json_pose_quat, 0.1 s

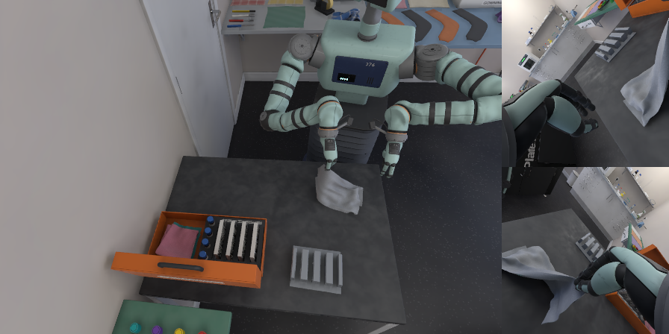R 475 -30 167, 0 0 -100, 96 27 0, 0, tips 10 35 104, 17 36 103, 4 45 106. L 431 158 145, 8 1 -100, -99 -14 -8, 14, tips 11 -25 104, 20 -51 107, 3 -53 106. Base. Camera 1118 -35 1010, -54 -25 -80, -32 94 -8
{"right": {"position": [0.475, -0.030, 0.167], "rotation": [0.000, 0.604, 0.797, -0.001], "gripper": 0.000, "thumb": [0.010, 0.035, 0.104], "index": [0.017, 0.036, 0.103], "middle": [0.004, 0.045, 0.106]}, "left": {"position": [0.431, 0.158, 0.145], "rotation": [0.032, -0.755, 0.654, -0.027], "gripper": 0.014, "thumb": [0.011, -0.025, 0.104], "index": [0.020, -0.051, 0.107], "middle": [0.003, -0.053, 0.106]}, "base": [0.000, 0.000, 0.000]}

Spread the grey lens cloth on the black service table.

{"right": {"thumb": [0.015, 0.055, 0.095], "index": [0.015, 0.026, 0.098], "middle": [0.004, 0.035, 0.102]}, "left": {"position": [0.427, 0.147, 0.124], "rotation": [0.065, -0.753, 0.652, -0.057], "gripper": 0.044, "thumb": [0.011, -0.009, 0.104], "index": [0.020, -0.067, 0.107], "middle": [0.003, -0.065, 0.105]}}
